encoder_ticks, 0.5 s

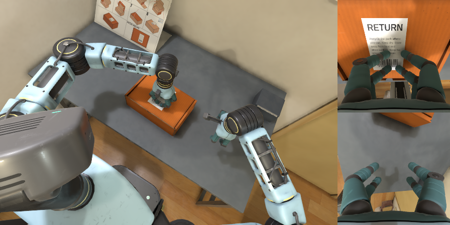R joints 80 64 -66 122 84 -95 45, 454 -227 930, 25 5 -97, 95 18 26, 60, tips 19 -38 131, 19 38 131, -19 38 131, -19 -37 131. L joints 88 22 -87 91 88 -92 156, 471 35 861, 0 0 -100, -7 -100 0, 20, tips 19 22 129, 19 -15 128, -19 -12 128, -19 12 128. Torso joints 586. Base. Camera 107 -132 1564, 42 14 -90, 51 -85 11
2964,2772,1296,3434,2999,972,2560,60,19,-38,131,19,38,131,-19,38,131,-19,-37,131,3054,2294,1060,3087,3054,996,3818,20,19,22,129,19,-15,128,-19,-12,128,-19,12,128,586,0,0,2048

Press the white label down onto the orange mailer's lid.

2963,2772,1295,3435,2998,973,2561,60,19,-38,131,19,38,131,-19,38,131,-19,-38,131,3118,2384,1115,3137,3108,908,3721,60,19,38,130,19,-39,131,-19,-38,131,-19,38,131,587,0,0,2048
